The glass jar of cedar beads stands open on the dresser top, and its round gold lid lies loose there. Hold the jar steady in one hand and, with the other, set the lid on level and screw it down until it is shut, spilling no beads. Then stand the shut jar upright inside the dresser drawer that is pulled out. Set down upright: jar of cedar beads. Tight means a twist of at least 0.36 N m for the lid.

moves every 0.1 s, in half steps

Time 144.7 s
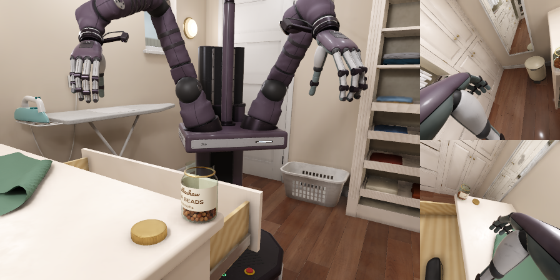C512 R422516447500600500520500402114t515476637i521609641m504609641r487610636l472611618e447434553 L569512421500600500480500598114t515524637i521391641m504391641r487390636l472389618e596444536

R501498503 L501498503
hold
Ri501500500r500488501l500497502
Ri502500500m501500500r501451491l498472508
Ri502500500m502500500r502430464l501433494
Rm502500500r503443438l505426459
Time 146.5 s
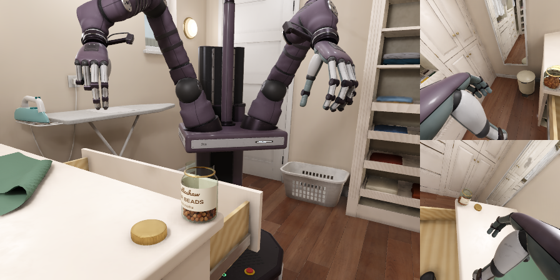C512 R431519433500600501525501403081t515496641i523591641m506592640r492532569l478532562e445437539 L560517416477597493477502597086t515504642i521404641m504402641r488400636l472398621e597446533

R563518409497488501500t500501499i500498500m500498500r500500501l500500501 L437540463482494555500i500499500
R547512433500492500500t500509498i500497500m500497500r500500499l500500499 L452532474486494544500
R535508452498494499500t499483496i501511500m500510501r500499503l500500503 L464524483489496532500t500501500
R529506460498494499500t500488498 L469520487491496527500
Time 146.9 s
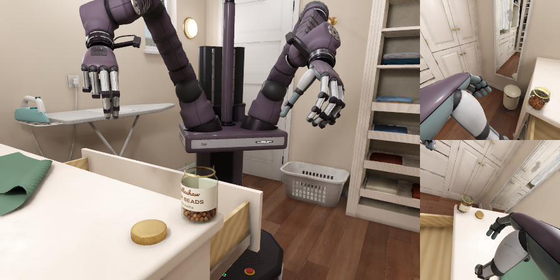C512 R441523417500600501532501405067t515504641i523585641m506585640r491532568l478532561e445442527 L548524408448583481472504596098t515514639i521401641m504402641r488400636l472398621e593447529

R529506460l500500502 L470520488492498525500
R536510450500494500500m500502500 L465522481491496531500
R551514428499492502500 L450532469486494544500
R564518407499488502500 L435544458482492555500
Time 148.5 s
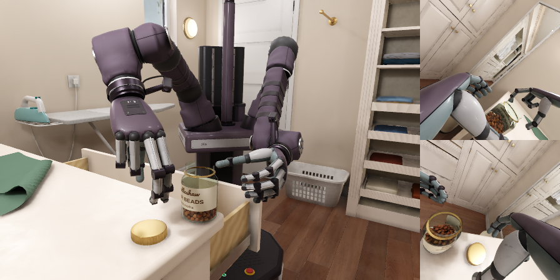C512 R473550364500600500551500414085t515492640i524592640m506592640r491532570l478532563e464488477 L511550388409512460460500592098t515515639i521401641m504402640r487401636l472398621e560482499

R502526496
R502510501
hold
L501498503
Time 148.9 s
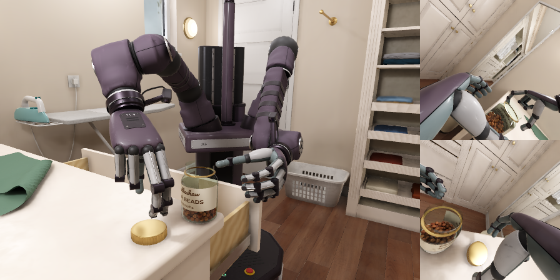C512 R473553363500600500551500414085t515492640i524592640m506592640r491532570l478532563e465491476 L511550388409512460460500592098t515515639i521401641m504402640r487401636l472398621e560482499

hold
hold
hold
hold
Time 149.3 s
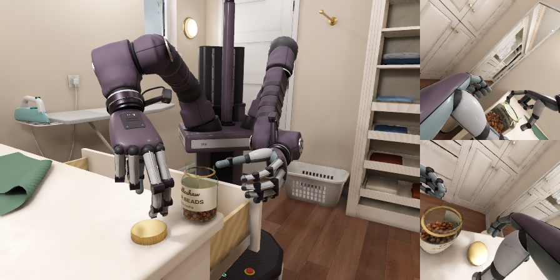C512 R473553363500600500551500414085t515492640i524592640m506592640r491532570l478532563e465491476 L511550388409512460460500592098t515515639i521401641m504402640r487401636l472398621e560482499

R504494506 L503496503
R503494508 L502496505
hold
hold
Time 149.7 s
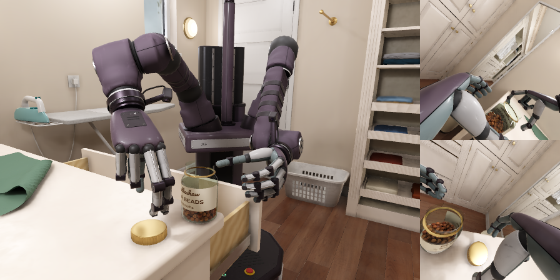C512 R473553364500600500551500414085t515492640i524592640m506592640r491532570l478532563e464489476 L512550388409512460460500592098t515515639i521401641m504402640r487401636l472398621e560481499

hold
R502500501 L502500501
R503502499500502500500 L498502499
R503514497500506500500 L483508493
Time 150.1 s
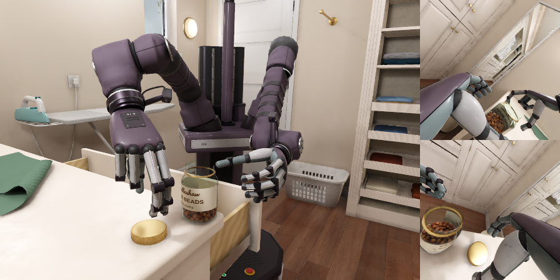C512 R473553363500600500551500414085t515492640i524592640m506592640r491532570l478532563e465490476 L511550388409512461460500592098t515515639i521401641m504402640r487401636l472398621e560482499

R504524495500508500500 L467514486
R502536496 L445514477
R501542498 L430512471
R501546503 L420508467e447554493
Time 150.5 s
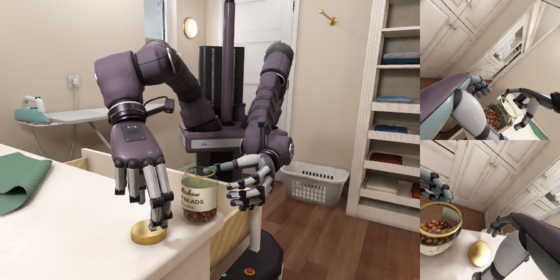C512 R473559362500600500547500412085t515492640i524592640m506592640r491532570l478532563e465494475 L503553384409512461461500592098t515515639i521401641m504402640r487401636l472398621e556488497

R502542505 L419508466e442558498
R502530505 L428508470
R501518503 L440506477
R503508503 L463502485
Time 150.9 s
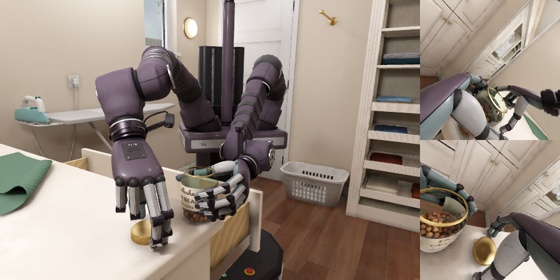C512 R473566362500600500547500412085t515492640i524592640m506592640r491532570l478532563e465496474 L489555378409512461461500592098t515515639i521401641m504402640r487401636l472398621e547497496

L479498493
hold
hold
hold
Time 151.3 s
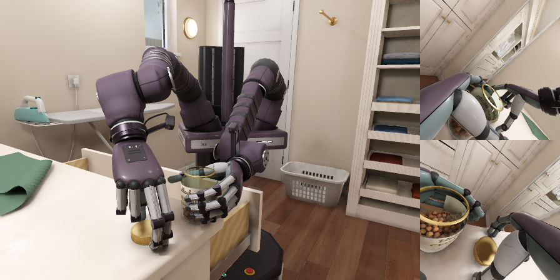C512 R473567362500600500547500412085t515492640i524592640m506592640r491532570l478532563e465496474 L486555377409512461460500592098t515515639i521401641m504402640r487401636l472398621e545500496

Rt500504500i500495500m500495500 Lt500494500i500504500m500505500r500505500l500505500
hold
Rt500504500i500495500m500495500 Lt500494500i500504500m500505500r500505500l500505500
Rt500504500i500495500m500495500 Lt500494500i500504500m500505500r500505500l500505500
